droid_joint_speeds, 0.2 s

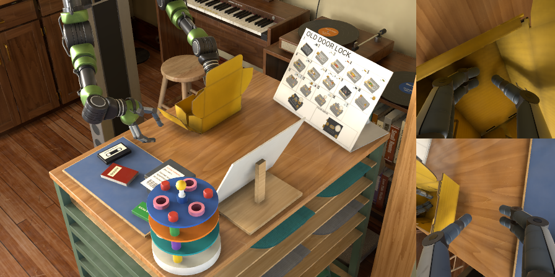R joints 27 10 67 67 -103 42, 537 -248 65, 41 49 -77, 25 -87 -43, 49, tips 0 -34 146, 12 32 147, -12 32 146. L joints -19 0 83 7 -30 163, 549 65 24, 24 0 -97, 85 -48 22, 21, tips 0 19 145, 12 -19 147, -12 -19 146. Torso joints 788. Base. Camera 1784 -1127 1160, -59 54 -60, 69 72 -4

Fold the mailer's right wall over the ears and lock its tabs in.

[-0.19, 0.05, -0.18, 0.34, -0.11, 0.04, 0.61, 0.000, 0.000, 0.000, 0.000, 0.000, 0.000, 0.000, 0.000, 0.000, 0.00, 0.00, 0.00, -0.01, 0.00, 0.01, 0.72, 0.000, 0.000, 0.000, 0.000, 0.000, 0.000, 0.000, 0.000, 0.000, 0.000, 0.000, 0.000, 0.00]
